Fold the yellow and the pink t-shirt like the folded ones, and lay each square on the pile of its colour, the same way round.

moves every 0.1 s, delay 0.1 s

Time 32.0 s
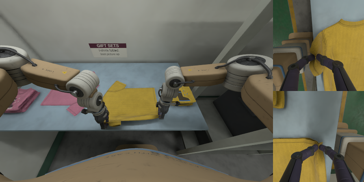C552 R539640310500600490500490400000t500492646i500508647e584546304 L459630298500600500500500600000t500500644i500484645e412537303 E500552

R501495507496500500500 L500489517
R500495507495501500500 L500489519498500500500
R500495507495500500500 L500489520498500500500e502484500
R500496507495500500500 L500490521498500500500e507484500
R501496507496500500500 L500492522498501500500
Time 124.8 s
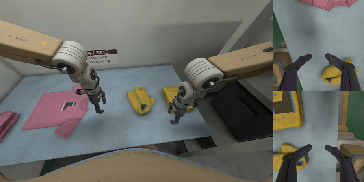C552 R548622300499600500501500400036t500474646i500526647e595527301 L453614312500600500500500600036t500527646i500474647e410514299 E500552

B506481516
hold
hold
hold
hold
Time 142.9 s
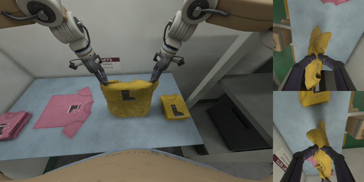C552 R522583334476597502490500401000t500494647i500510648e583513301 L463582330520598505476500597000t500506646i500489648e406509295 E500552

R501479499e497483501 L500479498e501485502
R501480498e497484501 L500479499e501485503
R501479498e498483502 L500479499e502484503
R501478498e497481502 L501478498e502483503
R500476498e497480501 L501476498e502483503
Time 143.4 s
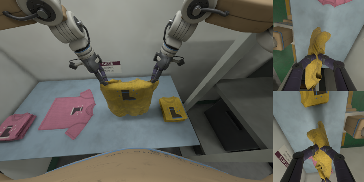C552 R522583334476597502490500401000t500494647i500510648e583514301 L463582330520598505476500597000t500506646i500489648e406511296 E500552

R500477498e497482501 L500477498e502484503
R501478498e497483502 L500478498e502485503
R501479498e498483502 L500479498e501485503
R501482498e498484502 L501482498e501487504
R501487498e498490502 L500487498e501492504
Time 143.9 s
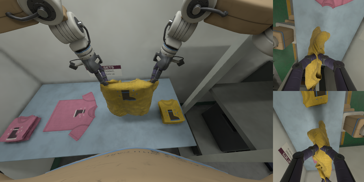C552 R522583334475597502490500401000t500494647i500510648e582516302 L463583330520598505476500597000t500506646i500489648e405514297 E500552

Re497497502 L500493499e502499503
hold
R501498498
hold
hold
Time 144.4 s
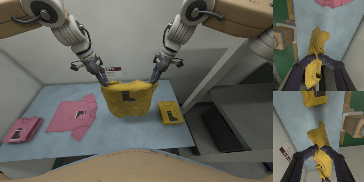C552 R522585334476597502490500401000t500494647i500510648e582518302 L463585330520598505476500597000t500506646i500489648e405517298 E500552

hold
hold
hold
hold
hold
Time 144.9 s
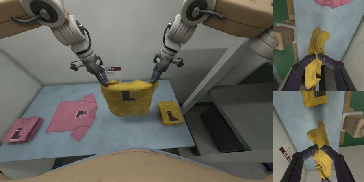C552 R522585334476597502490500401000t500494647i500510648e583518302 L463584330520598505476500597000t500506646i500489648e406517298 E500552

hold
hold
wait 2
R499498500501501500500 L498498502501502501500
R497498502502502501500 L496498507502503502500e504493499
R495499503503502502500e499498499 L495499511503504502500e506490499
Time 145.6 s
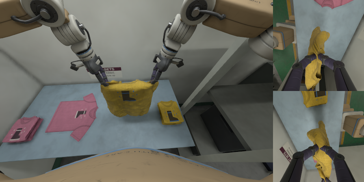C552 R522584335475597504489501401000t500494647i500510648e582518302 L462584331519598505477499597000t500506646i500489648e406515298 E500552

R495499504504502502500e500496499 L494499513503505502500e507489498
R494498504504502502500e499496499 L493498515504506503500e509488499
R493498505504503502500e498498500 L493498516504506503500e510488499
R493498505504503502500e498499500 L493498517504506503500e511489499
R493499506505504502500e498499500 L492498519505507504500e513490500
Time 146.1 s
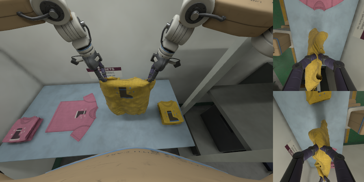C552 R518584338472595511484507402000t500494647i500510648e582516302 L459584340515598509487493599000t500506646i500489648e410509296 E500552

R492499506505504503500e498500500 L492498520505507504500e513491500
R491498507505504503500 L492498520505507504500e513495501
R490499507505503503500 L491498520505508504500
R490499507505504503500 L491498521506508504500
R490499508506504503500 L491498522506508504500
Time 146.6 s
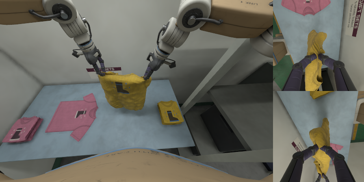C552 R513584343469593521477514404000t500494647i500510648e581517302 L454584352511598515502484599000t500506646i500489648e415506297 E500552

R489498507506504503500 L492499522505508504500
R489498507506504503500 L492499521505508504500
R489499507506504503500 L492499521506508504500
R490499507505504503500 L493498521506508504500
R489498508505504503500e492509503 L492498521506508505500
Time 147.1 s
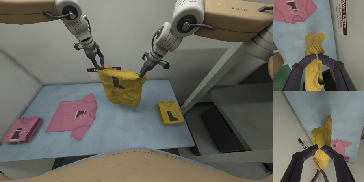C552 R507584348466589532469522407000t500494647i500510648e579518303 L450584363507597522516477596000t500506646i500489648e420507298 E500552

R489498508505504502500 L493499520505508505500
R489499507506504502500 L493499520505508504500
R490499507506504503500 L494498519505507503500
R490499506505503503500 L494499518505506503500e517517507
R491499506504503502500 L494499516505506504500e518518507
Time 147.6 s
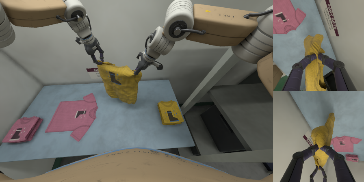C552 R500584353465583543460529413000t500494647i500510648e574522304 L446584377504595530533471590000t500506646i500489648e429512301 E500552

R491499506504503502500 L495499515505506504500
R491499505504503502500 L495498514505506503500
R493498505504503502500 L495499512504505503500
R494498503504502502500 L496499510503505503500
R495499502503502501500 L498499507503504502500
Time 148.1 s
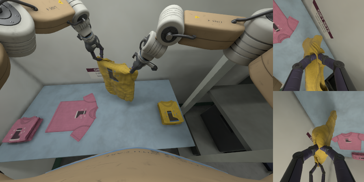C552 R496584357465579550455533417000t500494647i500510648e571523304 L443584385502593536543467584000t500506646i500489648e434517303 E500552

R497499501502501501500 L499498502
L499499498
hold
hold
hold
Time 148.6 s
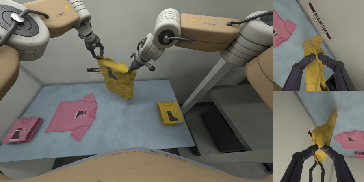C552 R494584359464577553453534418000t500494647i500510648e570524304 L443584389502593538546466582000t500506646i500489648e437520303 E500552

hold
B498502498
B493509492
B485520483
B478530475
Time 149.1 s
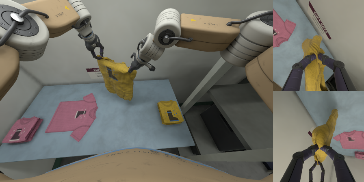C552 R493585358464577553453534418000t500494647i500510648e569524303 L442584388502593538546466582000t500506646i500489648e436520302 E500552

B474536470
B473537469
B474534471
B479528476
B487518485
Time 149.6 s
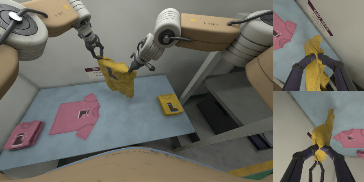C552 R494584359464577553453535419000t500494647i500510648e570524304 L443584389502592538546465582000t500506646i500489648e438520304 E500552

B494508492
B499502490
B500502479
B499503465
B498505452
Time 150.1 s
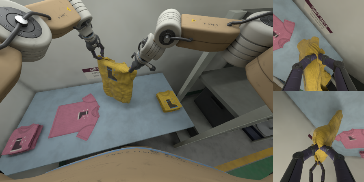C552 R494585359464577553453534418000t500494647i500510648e570524304 L443584389502593538546466582000t500506646i500489648e438520303 E500552

B498506441
B498507432
B498507427
B498508423
B498507425
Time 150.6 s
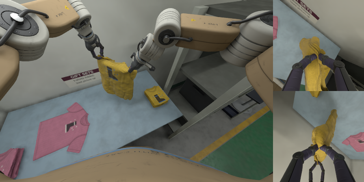C552 R494584359464577553453534418000t500494647i500510648e572524302 L443584389502593538546466582000t500506646i500489648e439520305 E500552

B498507426
B498507434
B498506441
B498505452
B499504463
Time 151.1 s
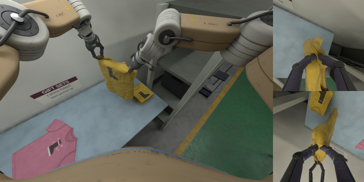C552 R494584359464577553453534418000t500494647i500510648e570524304 L442584388502593538546466582000t500505646i500489648e437520303 E500552

B499502477
hold
hold
hold
hold
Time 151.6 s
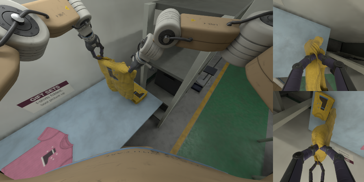C552 R494584359464577553453534418000t500494647i500510648e570524304 L442584389502593538546466582000t500505646i500489648e437520303 E500552

R501498498
hold
hold
hold
hold
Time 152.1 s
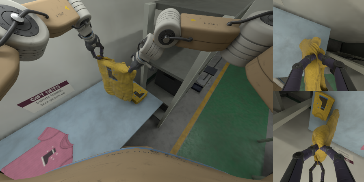C552 R494584359464577553453534418000t500494647i500510648e570524304 L442584389502593538546466582000t500505646i500489648e437520303 E500552

hold
hold
hold
hold
hold
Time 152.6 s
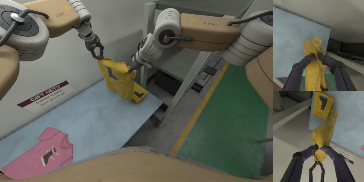C552 R494584359464577553453534418000t500494647i500510648e570524304 L442584389502593538546466582000t500505646i500489648e437520303 E500552

hold
hold
hold
hold
hold
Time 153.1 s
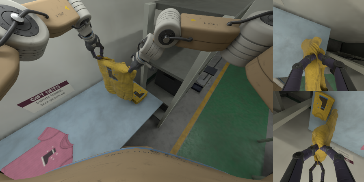C552 R494584359464577553453534418000t500494647i500510648e570524304 L442584389502593538546466582000t500505646i500489648e437520303 E500552

hold
hold
hold
hold
hold
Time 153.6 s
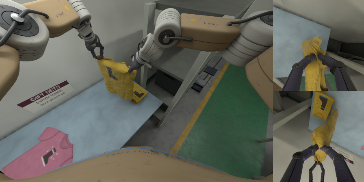C552 R494584359464577553453534418000t500494647i500510648e570524304 L442584389502593538546466582000t500505646i500489648e437520303 E500552

hold
hold
hold
hold
hold
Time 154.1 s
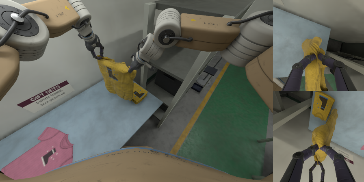C552 R494584359464577553453534418000t500494647i500510648e570524304 L442584389502593538546466582000t500505646i500489648e437520303 E500552

hold
R499509499 L499510496
R498520501500499500500 L498520496
R497524501 L496525495
R498522499 L496522494500499501500
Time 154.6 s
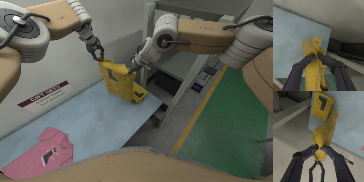C552 R493589359464577553454534418000t500494647i500510648e569527305 L442588389502593538546466582000t500505646i500489648e436522304 E500552

R498519497 L496519493
R498517494500499500500 L496518490
R494515484499499500500 L490516481499500500500e473503500
R487513474499500501500 L484514470499500501500e459498497
R481512464498500501500 L480511462498500501500
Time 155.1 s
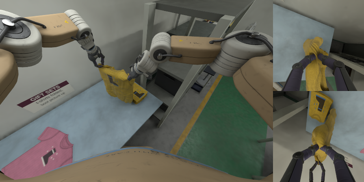C552 R490600355463577552455533417000t500494647i500510648e567534305 L438601384501593537546467583000t500505646i500489648e421523303 E500552

R478512458498500501500 L478511457498500501500
R480514460498500501500 L480514460498500501500
R484516466 L483516465
R487518471499500501500 L486518470498500501500
R488520473499500501500 L487520471
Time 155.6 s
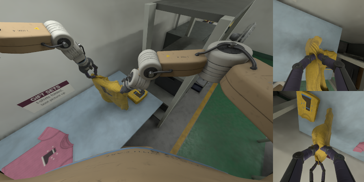C552 R481608339462578550454531417000t500494647i500510648e561539305 L429608367499593536546469583000t500505646i500489648e403523298 E500552

R488522472498500500500e482514495 L486522472498500501500
R487523473e483514496 L486524473
R488525475499500501500e485516494 L488525475
R490524478e489519494 L490524478498500501500
R496515486e494513496 L495515486
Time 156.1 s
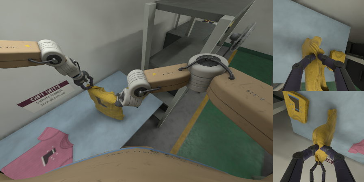C552 R473620325461579548454528416000t500494647i500510648e552547302 L422620353498594534546471584000t500505646i500489648e392528293 E500552

hold
R502499499
L501498499
R501498498
hold
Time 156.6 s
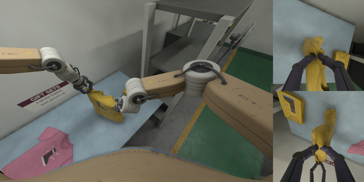C552 R472625322461579548453528416000t500494647i500510648e550551301 L420624350497595532546473584000t500505646i500489648e390530292 E500552

hold
hold
hold
hold
hold
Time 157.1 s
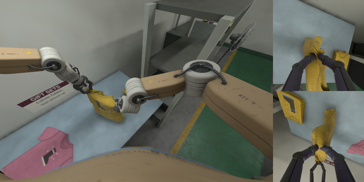C552 R472624322461579548453528416000t500494647i500510648e550551301 L420624350498595532546473584000t500505646i500489648e390530292 E500552

hold
hold
hold
hold
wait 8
Re500501501 Le501501500
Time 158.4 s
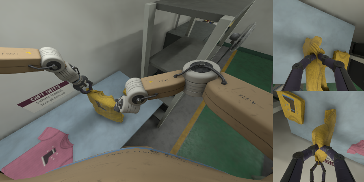C552 R472624322461579548453528416000t500494647i500510648e550551301 L420624350498595532546473584000t500505646i500489648e390530292 E500552

Re500503501 Le500503499
Re500505502 Le500506499
R502497498e500506502 L501497499e499506498
Re500507502 Le499508498
R501497499e500506501 Le500508497
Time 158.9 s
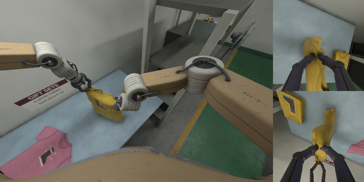C552 R472618322461579548453528416000t500494647i500510648e550547302 L420619350498595532546473584000t500505646i500489648e390526292 E500552

Re499507501 Le500509497
Re499508501 Le500510497
Re499508501 Le500510497
Re500507501 Le501509497
Re500508500 Le501510497
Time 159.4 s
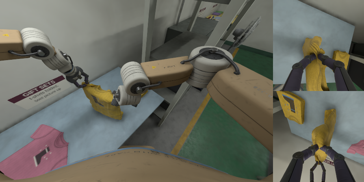C552 R472607322461579548453528416000t500494647i500510648e550540302 L420608350498595532546472584000t500505646i500489648e389520290 E500552

Re500508500 Le501511497
Re500508500 L501498499500500500500e501511497
Re500507500 Le501510498
R501499498e500507500 Le501510498
Re500505499 Le502508499
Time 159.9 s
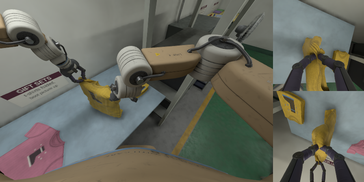C552 R472597322461579548453528416000t500494647i500510648e550533302 L420597350498595532546472584000t500505646i500489648e389514287 E500552

Re500505500 L501499498e502507499
Le502505500
R502499498
L502499499
hold
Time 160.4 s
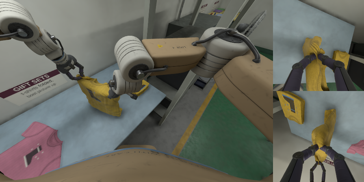C552 R472592322461579548453528416000t500494647i500510648e549530302 L420592350498595532546473584000t500505646i500489648e389512287 E500552

hold
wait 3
R502499499 L502498499 B499501500
R503499500 L503498501 B498502500
R505499501 L504498502 B497503500
R506499503 L505499502 B496504500
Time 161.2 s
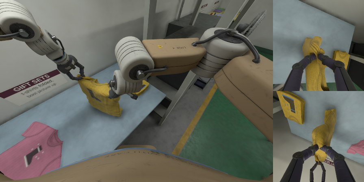C552 R472592322461579548453528416000t500494647i500510648e550530302 L420592350498595532546473584000t500505646i500489648e390512287 E500552

R508498504 L507499503 B495506500
R509498505 L509498505 B494507500
R509499505 L509498506 B493508500
R510499507 L510499507 B492509500
R511498507 L511499507 B491510500
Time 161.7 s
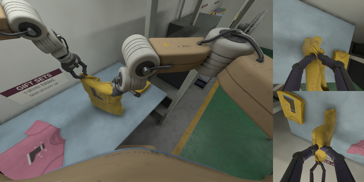C552 R476593326461579548453528416000t500494647i500510648e554531303 L424592353498595532546473584000t500505646i500489648e394512290 E500552

R513498508 L512498509 B490511501
R513498508 L512498509 B490511501
R514499509 L514498509 B489512500
R514499509 L514499509 B489512500
R514499510 L513499509 B489512500
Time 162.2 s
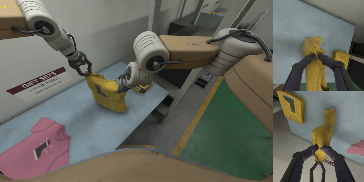C552 R482592331461579548453528416000t500494647i500510648e561532304 L430592359498595532546473584000t500505646i500489648e401512294 E500552

R514498510 L513498510 B489512500
R514498509 L513498509 B489512500
R514499509 L514498509 B489512501
R513499508 L512498509 B490512501
R512498508 L511498508 B490511500
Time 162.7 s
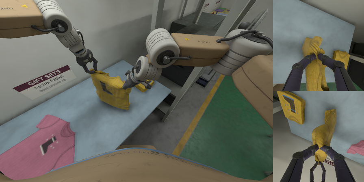C552 R488592336461579548453528416000t500494647i500510648e568532305 L436592364498595532546473584000t500505646i500489648e409513298 E500552

R511498507 L511499507 B491510500
R511499506 L511499507 B492509500
R510499505 L510498506 B493508500
R509499506 L508498505 B493507500
R507498504 L506498503 B495506500
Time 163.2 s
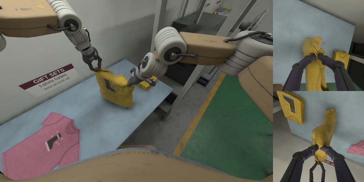C552 R493593341461579548453528416000t500494647i500510648e574533305 L442592369498595532546473584000t500505646i500489648e417514300 E500552

R505498502 L505498502 B496505500
R504498501 L504499502 B497504500
R504498500 L503499500
R503498499
hold
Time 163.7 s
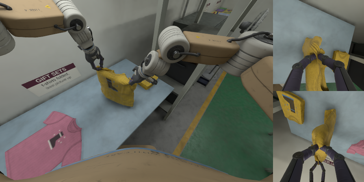C552 R495592343461579548453528416000t500494647i500510648e576533305 L444592371498595532546473584000t500505646i500489648e420515301 E500552

hold
hold
hold
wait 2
R501500498 L500500497
R498505493 L498505492
